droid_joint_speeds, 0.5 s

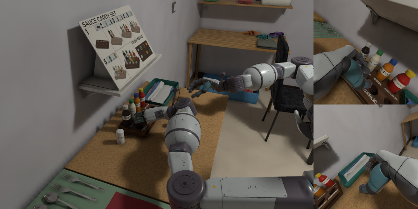R joints 143 89 -111 134 -157 59 -32, 715 -408 95, 74 42 -53, 49 -87 1, 58, tips 21 19 153, 30 97 155, 6 97 154. L joints 117 19 -84 99 18 -87 150, 903 -121 71, 66 -50 -57, -61 -79 -2, 56, tips 21 -20 153, 30 -96 154, 5 -97 154. Torso joints 257. Base. Camera 487 792 768, 30 -79 -53, -94 -35 0

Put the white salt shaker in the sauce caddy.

[0.00, 0.00, 0.00, 0.00, 0.00, 0.00, 0.00, 0.51, 0.000, 0.000, 0.000, 0.000, 0.000, 0.000, 0.000, 0.000, 0.000, 0.00, 0.04, 0.02, 0.08, 0.01, -0.04, -0.01, 0.51, 0.000, 0.000, 0.000, 0.000, 0.000, 0.000, 0.000, 0.003, 0.002, 0.000, 0.000, 0.000, 0.000]
